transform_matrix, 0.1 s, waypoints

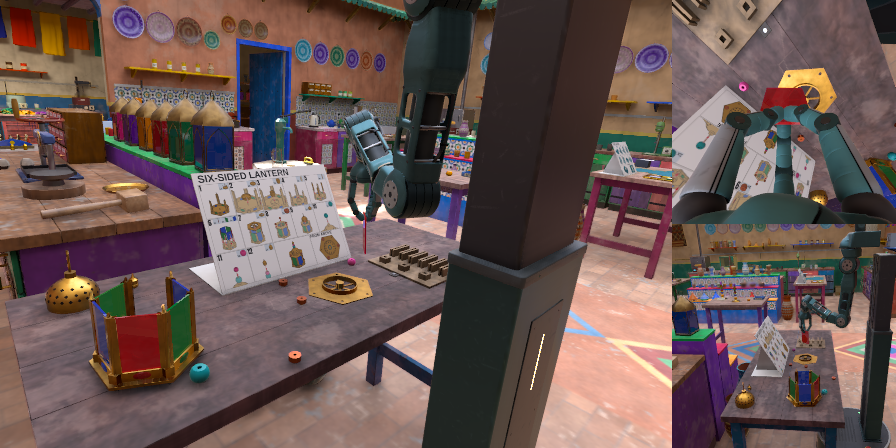R 352 -157 187, -1 0 -100, -33 94 0, 1, tips 0 -7 152, 6 3 152, -10 6 153. Base. Camera -350 598 466, 70 -65 -29, -66 -75 6
matrix: -0.943 -0.331 -0.014 0.352 -0.331 0.944 -0.003 -0.157 0.014 0.002 -1.000 0.187; gripper: 0.001; thumb: 0.000 -0.007 0.152; index: 0.006 0.003 0.152; middle: -0.010 0.006 0.153
base: 0.000 0.000 0.000

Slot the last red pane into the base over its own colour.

matrix: -0.911 -0.413 -0.013 0.355 -0.413 0.911 0.004 -0.127 0.011 0.009 -1.000 0.194; gripper: 0.000; thumb: 0.000 0.003 0.146; index: -0.010 -0.006 0.141; middle: 0.008 -0.005 0.142
